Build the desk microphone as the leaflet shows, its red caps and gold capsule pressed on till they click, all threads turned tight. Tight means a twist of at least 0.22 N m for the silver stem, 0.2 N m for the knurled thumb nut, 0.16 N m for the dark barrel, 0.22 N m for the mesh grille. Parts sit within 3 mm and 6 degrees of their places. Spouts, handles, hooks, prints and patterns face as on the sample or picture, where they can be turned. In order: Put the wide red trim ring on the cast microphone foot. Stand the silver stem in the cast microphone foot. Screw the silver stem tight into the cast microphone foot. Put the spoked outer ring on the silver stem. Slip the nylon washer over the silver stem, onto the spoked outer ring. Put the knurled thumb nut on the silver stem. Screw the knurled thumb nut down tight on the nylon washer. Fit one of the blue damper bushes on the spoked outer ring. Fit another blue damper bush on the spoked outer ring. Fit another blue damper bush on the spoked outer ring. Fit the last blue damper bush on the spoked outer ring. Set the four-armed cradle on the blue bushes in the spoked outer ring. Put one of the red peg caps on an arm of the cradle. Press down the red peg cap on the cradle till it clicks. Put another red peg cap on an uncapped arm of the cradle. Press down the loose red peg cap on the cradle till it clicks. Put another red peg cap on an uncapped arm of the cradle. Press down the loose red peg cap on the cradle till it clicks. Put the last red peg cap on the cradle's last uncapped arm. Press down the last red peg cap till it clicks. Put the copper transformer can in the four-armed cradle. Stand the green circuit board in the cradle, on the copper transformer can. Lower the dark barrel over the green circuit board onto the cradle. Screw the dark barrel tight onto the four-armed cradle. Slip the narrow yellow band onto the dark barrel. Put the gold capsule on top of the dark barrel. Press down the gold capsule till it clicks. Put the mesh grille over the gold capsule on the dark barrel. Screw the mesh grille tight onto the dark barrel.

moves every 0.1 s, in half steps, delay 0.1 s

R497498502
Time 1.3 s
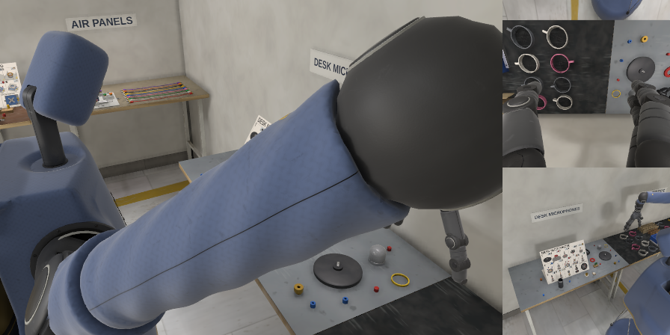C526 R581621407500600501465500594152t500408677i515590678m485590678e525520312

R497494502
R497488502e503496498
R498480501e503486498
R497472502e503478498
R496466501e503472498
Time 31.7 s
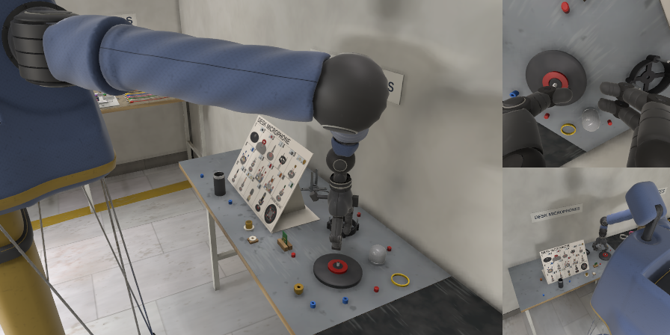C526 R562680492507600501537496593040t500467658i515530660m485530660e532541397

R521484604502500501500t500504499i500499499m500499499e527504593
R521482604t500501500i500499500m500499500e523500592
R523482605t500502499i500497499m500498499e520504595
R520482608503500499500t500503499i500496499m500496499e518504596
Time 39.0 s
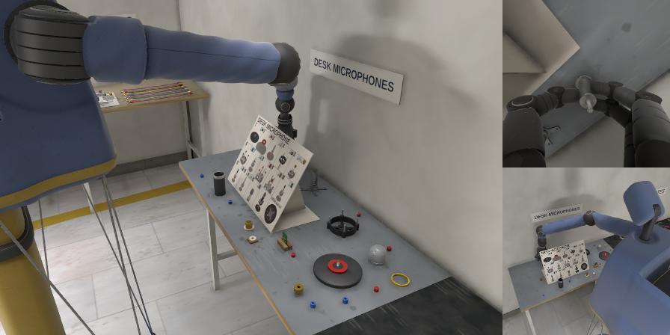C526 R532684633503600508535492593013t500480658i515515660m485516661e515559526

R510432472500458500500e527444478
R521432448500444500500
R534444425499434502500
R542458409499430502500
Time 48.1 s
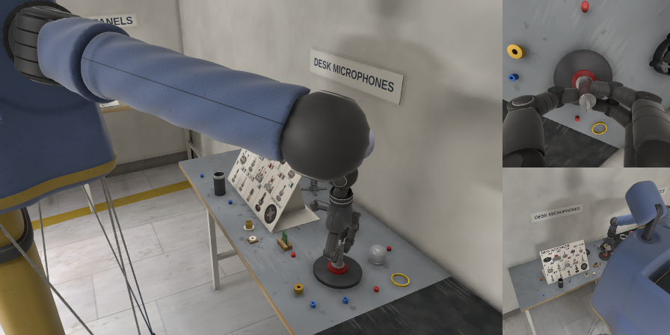C526 R558680473507600507563490577014t500479659i515515660m485516660e520549374

R494498504500594500500
R494498504498590499500
R494498504498584499500e511510521
R496498505500560500500
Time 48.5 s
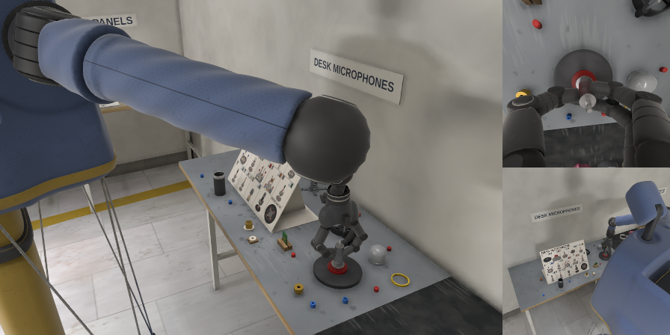C526 R558680473509600501597491522014t500479659i515515660m485516660e521551377

R496498505500528500500
hold
hold
R497496501
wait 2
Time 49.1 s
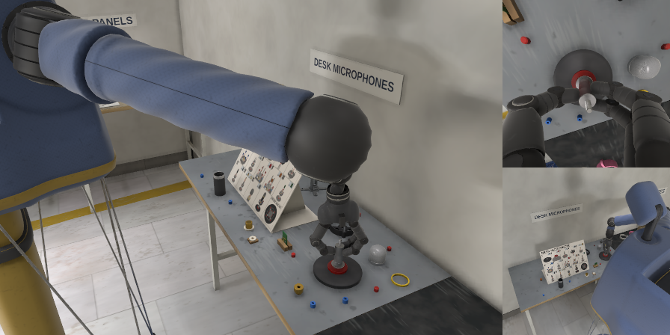C526 R558680473509600499600491503013t500479659i515515660m485516660e522551378

hold
R497496501
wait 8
R497498503500496500500t500503499i500496498m500495497
R494498504500488500500t500501500i500499500m500499500
R494498504500462500500t500498500i500502500m500502500
R495498502500434500500t500497500i500503500m500503500
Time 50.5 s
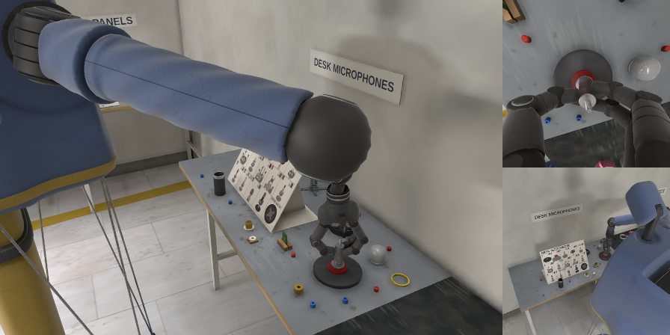C526 R558680473509600500599491507014t500479659i515515660m485516660e522551378

R494498500500416500500t500496500i500504500m500504500
R494498498500410500500t500496500i500504500m500503500e493488485
R495496496500408500500t500498500m500503500
R496496499500408500500t500500499
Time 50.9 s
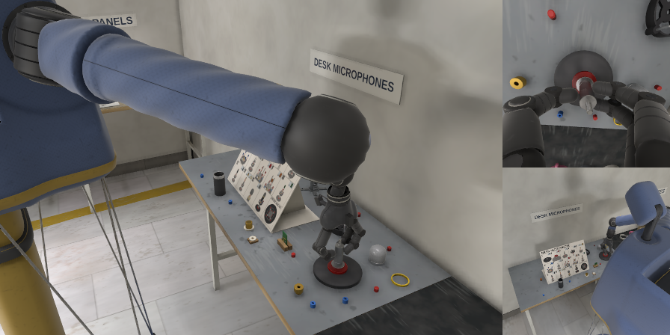C526 R557680473508600504581491558022t500475659i515519660m485520661e520550375

R497496497500408500500t500501500i500502500m500502500
R499496497502406501500e499492497
R501496498502404501500t500501500
R501496498500402500500i500501500
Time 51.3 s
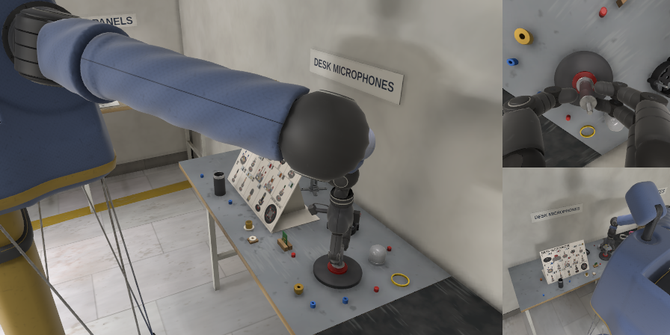C526 R557680473503600508527491596025t500475659i515522660m485522661e520548374

R498498499500402500500e510494514
R500496500500404500500m500500499
R502496501500402500500
R500496500500400500500e517492528
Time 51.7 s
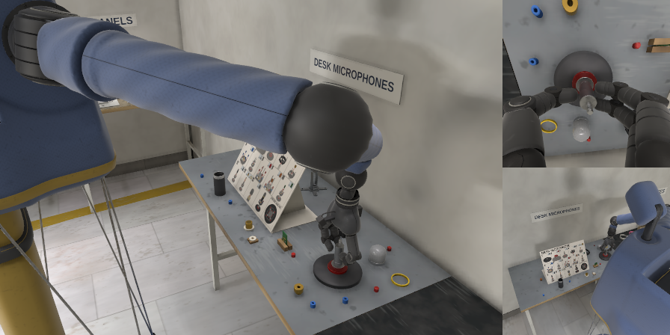C526 R557680472497600509458491590025t500475659i515522660m485523660e521546376

R499496502500400500500
R500496500500400500500
R497498501498398499500
R499496504501398498500e518490532
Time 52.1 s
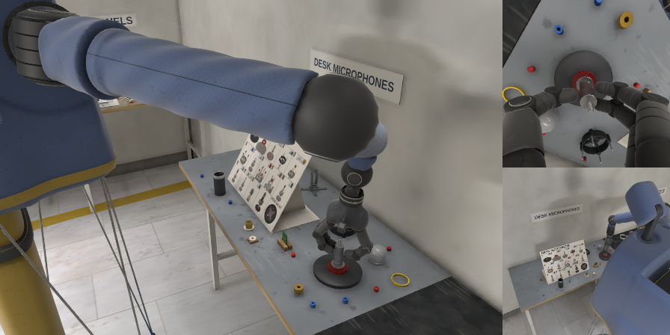C526 R558680472492600504409491539025t500475659i515522660m485522660e524545381

R499496502500398500500
R499496502500398500500
R497496503500396500500e516490532
R497496503501396498500
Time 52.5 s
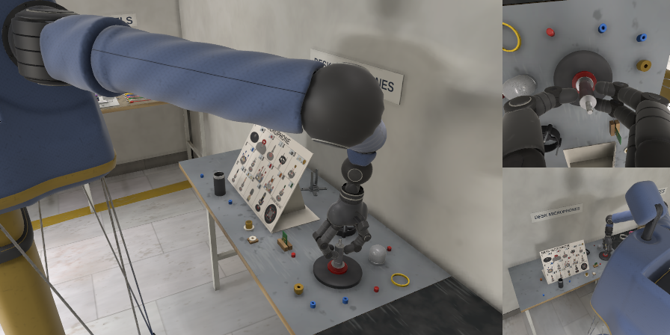C526 R558680472491600498406491467025t500475659i515522660m485522660e528542387

R497496503501394498500e512484524
R495498502501394498500
R497496503501394498500
R496496500500396500500
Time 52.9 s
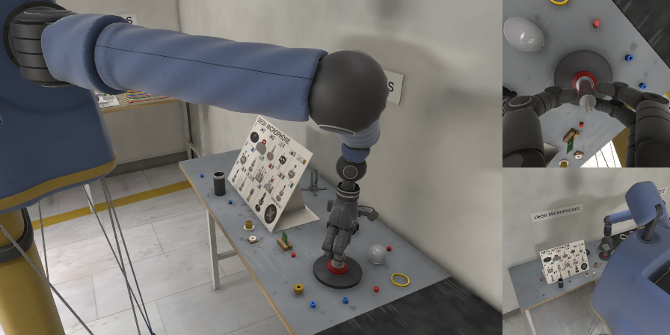C526 R558680473496600493456492411025t500475659i515522660m485523660e530539391

R496496500500398500500e505486510
R494496500500404500500t500501500i500499500
R494496500501410498500t500504498i500497498m500497499
R496498500500432500500t500505500i500495500m500495500
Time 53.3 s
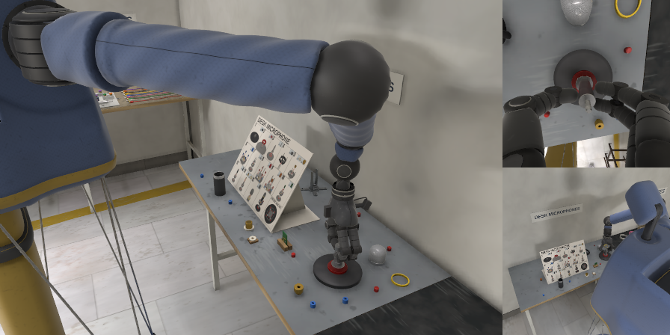C526 R558680473502600492527492404024t500476659i515522660m485523660e530536392

R498498499500464500500
Rt500498501i500496501m500496501
Ri500495500m500496500
Ri500495500m500499500
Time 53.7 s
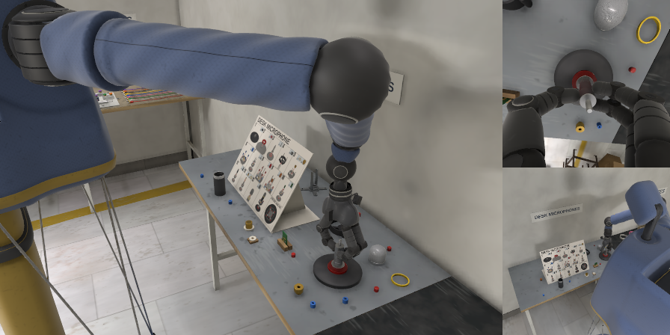C526 R558680473505600493556492418017t500478659i515518660m485518660e530535391

Rt500501500i500499500
Rt500505498i500499499m500498499
Rt500508497i500497498m500495498
Rt500510496i500494497m500493497
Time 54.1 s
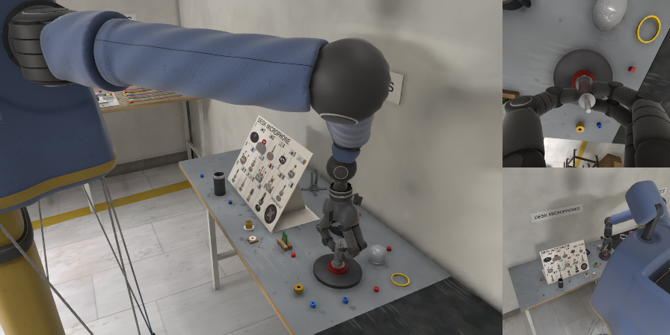C526 R558680473504600493556492417016t500478659i515515660m485516660e530535391

Rt500507496i500495497m500495497
R496496500500516500500t500506497m500496498
R497496501500548500500e502506505
R497496501500576500500i500494497m500495498
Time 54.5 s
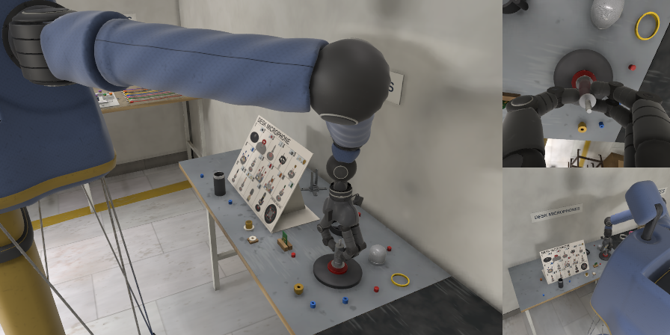C526 R558680473504600493549492413014t500479658i515516660m485515660e530535391

R497496501500594500500t500507497i500493497m500494498
R500496500500600500500t500508496e500512500
R500496500500602500500t500509496i500492497m500493497
R500496500498604499500
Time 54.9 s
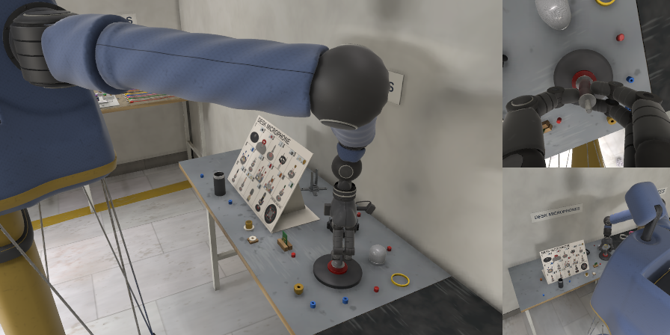C526 R558680473498600493484492402014t500479659i515515660m485515660e530537392

R500496500498604499500
R500496500499604497500e492514486
R500496500501604498500
R499496497500604500500
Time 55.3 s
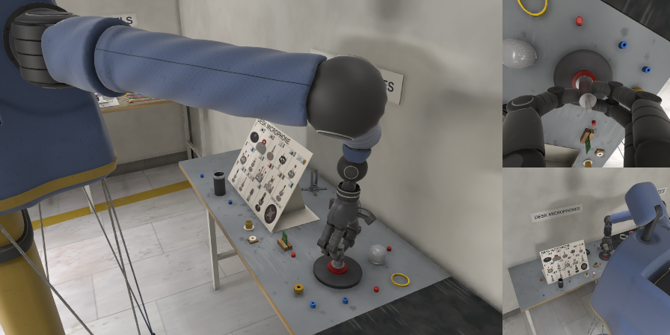C526 R558680473494600495420492440014t500479659i515515661m485515660e529541390

R499496497500604500500e489514479
R499498497498604499500
R499498497499604497500
R499496497501602498500
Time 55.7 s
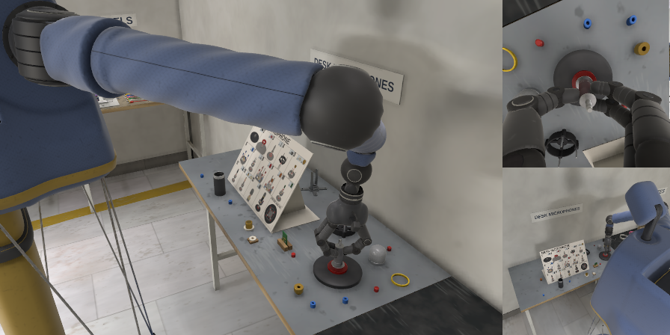C526 R558680473492600500401492511013t500479659i515515661m485515660e527543386

R499498497501600498500e484510473
R497498497498600499500
R496496499498600499500
R496498499500598500500
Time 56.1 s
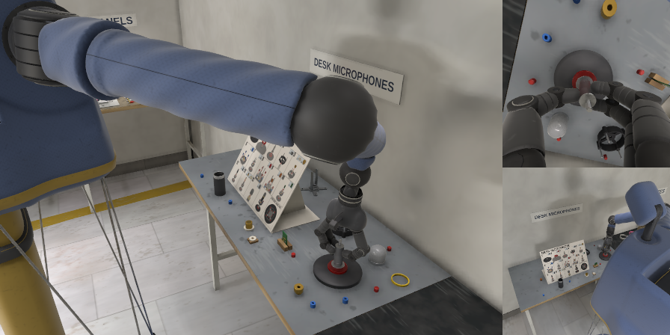C526 R558680473494600506434492574014t500479659i515515661m485516660e524545380

R496498499501598498500e488504481
R496498499498600499500
R496498499498598499500
R496498499498596499500
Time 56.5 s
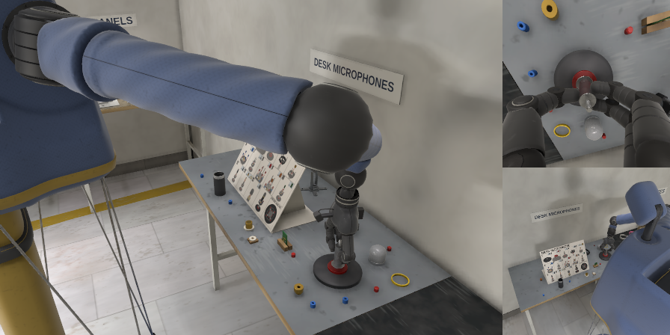C526 R558680473499600508499492600014t500479659i515515661m485516660e521547376

R496498499498596499500
R496498499498596499500e500504500
R496498500498594499500
R496498500498594499500
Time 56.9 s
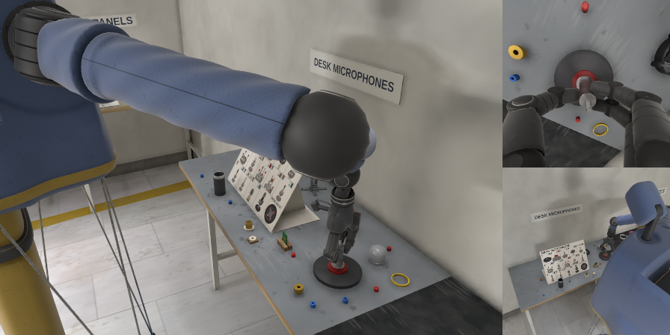C526 R558680473505600506563492577014t500479659i515516661m485516660e520549375

R496498500500596500500
R496498500500594500500
R496498500498590499500e509508516
R496496500497576501500
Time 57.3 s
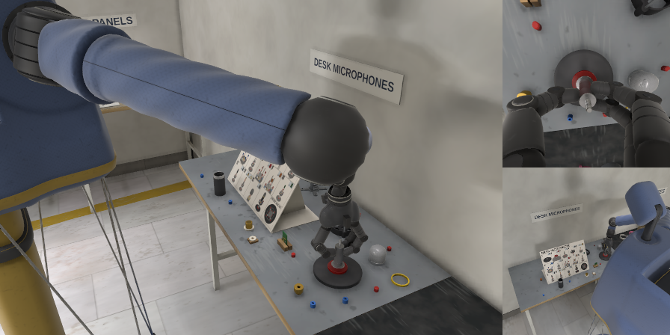C526 R558680473508600503596492527014t500480659i515516661m485516660e521551376

R496496500499544502500
hold
hold
R497496501500500500500t500508496i500491495
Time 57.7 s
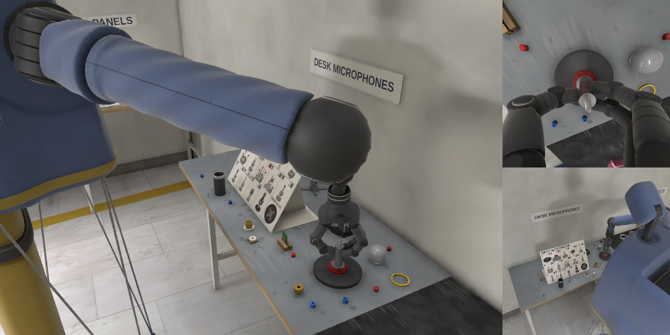C526 R558680473508600500599492492014t500479659i515516661m485516660e522552378

hold
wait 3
R497496501500496500500t500504498i500496498m500496498
R497496501500486500500t500501500i500499500m500499500
R497496501500460500500t500498500i500501500m500502500
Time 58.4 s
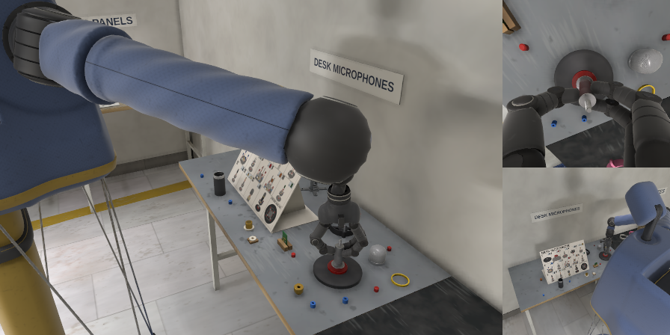C526 R558680473508600500600492494014t500479659i515516661m485515660e522552378

R497498501500432500500t500497500i500503500m500503500
R497498501500414500500t500496500i500504500m500504500
R498498499500408500500t500496500i500507500m500506500e495490490
R498496499500406500500t500499499i500505499
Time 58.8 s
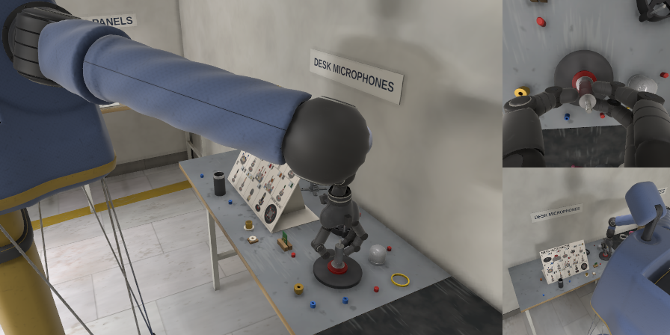C526 R558680473507600503590492543021t500475659i515519661m485519660e521551376

R498496499500406500500t500501499i500503499
R498496499502406501500m500501500e498494495
R498496499502406501500
R498496499502406501500
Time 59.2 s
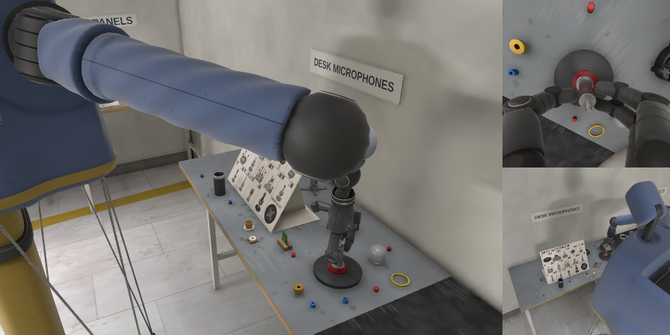C526 R558680473503600507543492590025t500475658i515523660m485523660e520549375

R497498501500404500500e507492509
R499496502500404500500
R499496502500402500500
R500496500500402500500e512492519
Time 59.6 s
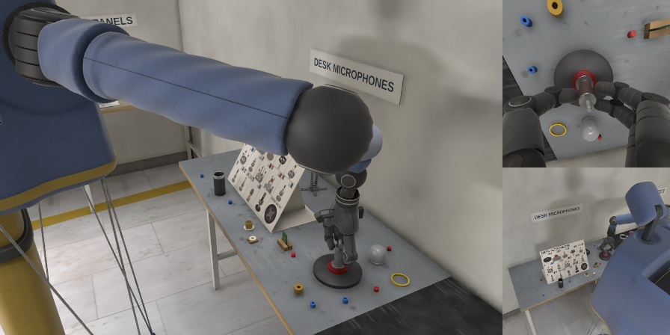C526 R558680473498600508475492596025t500476658i515523660m485523660e521547376

R497496501500402500500
R499496502500400500500
R497498501500398500500e516494527
R499496502500398500500
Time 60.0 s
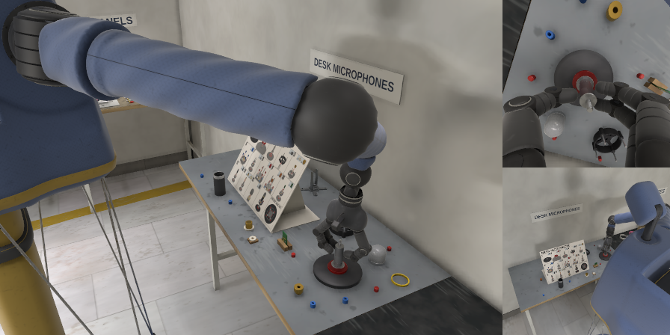C526 R558680473493600504417492555025t500476658i515523660m485523660e524546380

R497496501500398500500e516488527
R497496501500398500500
R497496503500398500500
R497496503500398500500e514488526
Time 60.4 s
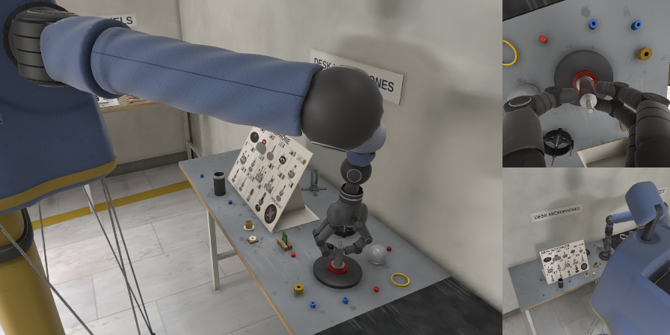C526 R558680473492600499402492484025t500476658i515523660m485523660e527543386

R496498500500396500500
R497496503500394500500
R497496503500394500500e509488521
R496496500500396500500
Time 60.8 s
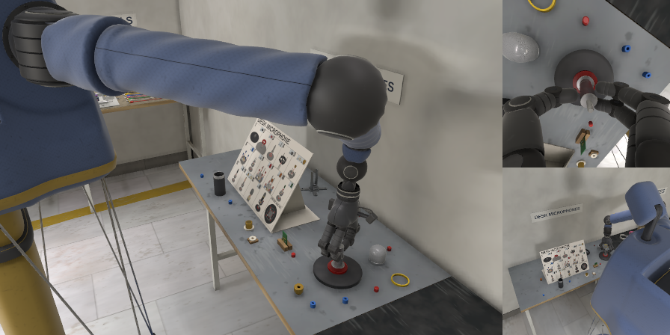C526 R558680473495600494440492421025t500476658i515523660m485523660e529541390

R496496500502396501500
R494498500502398501500e503486503
R496496500500400500500m500499500
R497496501501406498500t500502499i500498499m500498499
